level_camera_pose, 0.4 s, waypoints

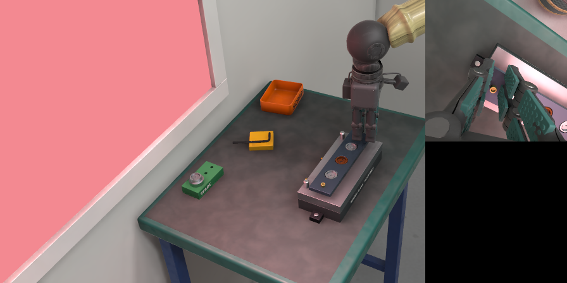R 235 857 1052, 0 100 0, -34 0 -94, 18. Camera 1746, -8 62 78, 99 13 0
R559714513500600500466500406018

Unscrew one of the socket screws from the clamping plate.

R557714511501600500405500467018
